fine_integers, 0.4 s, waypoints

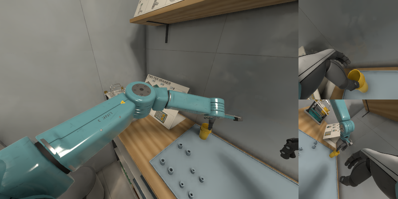R 520 -197 232, 34 4 -94, 71 64 28, 36, tips 15 21 124, 24 72 125, 6 72 126. L 720 11 125, 21 -15 -97, -94 -31 -15, 63, tips 15 -8 125, 24 -85 125, 6 -86 126. Base. Head 34 29. Camera 187 50 506, 73 48 -49, 55 -83 0
52007,-19733,23213,11883,25713,2585,3608,1468,2108,12422,2383,7223,12514,642,7209,12561,72040,1057,12531,-25053,18478,-4009,6292,1517,-772,12451,2380,-8543,12548,627,-8586,12571,0,0,0,5882,5112

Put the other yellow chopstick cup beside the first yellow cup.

52009,-19734,23201,11886,25714,2583,3557,1465,2127,12502,2373,7199,12591,639,7214,12558,71895,1059,9138,-25072,18465,-4155,6364,1528,-693,12445,2377,-8563,12548,624,-8606,12574,2,0,0,5879,5114
